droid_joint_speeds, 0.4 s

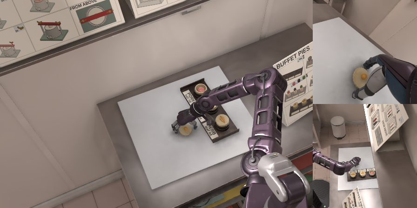R joints 60 104 -98 104 116 -18 -38, 322 -465 27, 0 0 -100, 97 24 0, 69, tips 12 -2 104, 20 80 106, 6 81 106, -8 34 55, -18 33 50. Torso joints 686. Base. Camera 239 305 1374, 14 -55 -83, -99 -12 -9

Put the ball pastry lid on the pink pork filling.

[0.00, -0.01, -0.01, -0.01, 0.01, 0.01, -0.01, 0.45, 0.000, 0.035, 0.003, 0.000, -0.028, -0.001, -0.001, -0.031, -0.001, 0.000, 0.000, 0.000, 0.000, 0.000, 0.000, 0.000, 0.000, 0.000, 0.000]
